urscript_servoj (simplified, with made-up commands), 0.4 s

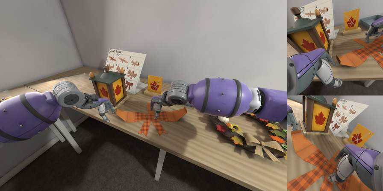R joints 123 40 -97 104 58 -54 65, 587 -54 31, -3 17 -98, 97 23 1, 32, tips 15 14 124, 15 79 125, 6 44 74, -10 40 66. L joints 89 55 -52 110 63 -69 48, 555 171 40, -11 -29 -95, -99 10 8, 32, tips 15 -14 124, 15 -79 125, 6 -44 74, -10 -40 66. Torso joints 304. Base. Camera 207 0 404, 83 0 -56, 0 -100 0
right: servoj([2.1400, 0.6945, -1.6929, 1.8095, 1.0201, -0.9416, 1.1411])
right: rq_move(170)
right: set_thumb([0.015, 0.014, 0.124])
right: set_index([0.015, 0.079, 0.125])
right: set_middle([0.006, 0.044, 0.074])
right: set_ring([-0.010, 0.040, 0.066])
left: servoj([1.5522, 0.9608, -0.9082, 1.9168, 1.1068, -1.2059, 0.8348])
left: rq_move(170)
left: set_thumb([0.015, -0.014, 0.124])
left: set_index([0.015, -0.079, 0.125])
left: set_middle([0.006, -0.044, 0.074])
left: set_ring([-0.010, -0.040, 0.066])
set_torso([0.304])
set_base([0.000, 0.000, 0.0000])

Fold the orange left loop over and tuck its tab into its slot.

right: servoj([2.1163, 0.6937, -1.6968, 1.8068, 0.9924, -0.9291, 1.1490])
right: rq_move(171)
right: set_thumb([0.015, 0.015, 0.124])
right: set_middle([0.006, 0.044, 0.075])
left: servoj([1.5235, 0.9661, -0.8931, 1.9180, 1.1241, -1.1619, 0.8470])
left: rq_move(169)
left: set_thumb([0.016, -0.014, 0.124])
left: set_index([0.015, -0.078, 0.125])
left: set_middle([0.006, -0.044, 0.075])
set_base([0.000, 0.000, 0.0002])
